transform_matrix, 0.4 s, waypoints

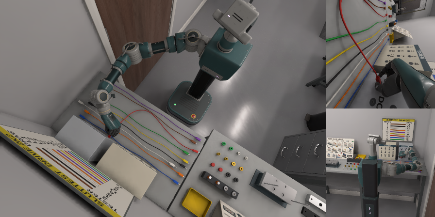R 713 -267 66, 68 5 -73, -7 100 0, 8, tips 16 32 123, 16 64 125, 7 45 62, -10 43 56, -22 42 51. Base. Camera 704 -1 1003, -28 -11 -95, -55 84 6
matrix: -0.730 -0.075 0.679 0.713 -0.054 0.997 0.051 -0.267 -0.681 0.001 -0.732 0.066; gripper: 0.008; thumb: 0.016 0.032 0.123; index: 0.016 0.064 0.125; middle: 0.007 0.045 0.062; ring: -0.010 0.043 0.056; little: -0.022 0.042 0.051
base: 0.000 0.000 0.000

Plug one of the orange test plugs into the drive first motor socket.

matrix: -0.730 -0.075 0.680 0.711 -0.054 0.997 0.051 -0.268 -0.682 0.001 -0.732 0.072; gripper: 0.009; thumb: 0.015 0.030 0.124; index: 0.015 0.063 0.125; middle: 0.007 0.043 0.072; ring: -0.010 0.041 0.062; little: -0.021 0.040 0.058
